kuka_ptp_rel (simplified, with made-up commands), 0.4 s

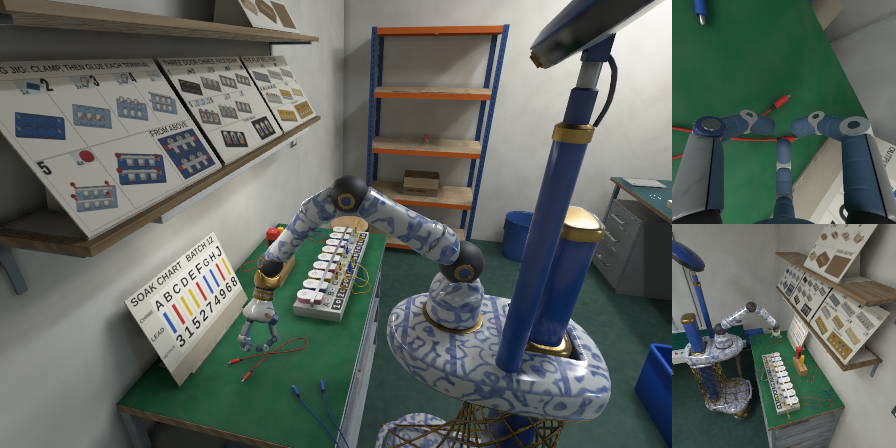R joints -6 54 -3 89 53 42 -56, 601 168 72, 9 51 -86, 93 26 26, 20, tips 0 -20 133, 15 9 132, -15 9 133. Torso joints 590. Base. Camera 169 837 837, 23 -87 -43, -97 -26 0

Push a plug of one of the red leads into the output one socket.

PTP_REL {A1 -0.85, A2 5.30, A3 2.24, A4 -2.25, A5 1.71, A6 -4.05, A7 -1.05}
GRIP(20.5)
SET_thumb({thumb_x 0.0, thumb_y 1.1, thumb_z -0.2})
SET_index({index_x 1.9, index_y 0.4, index_z 0.5})
SET_middle({middle_x -1.2, middle_y 1.1, middle_z 0.1})
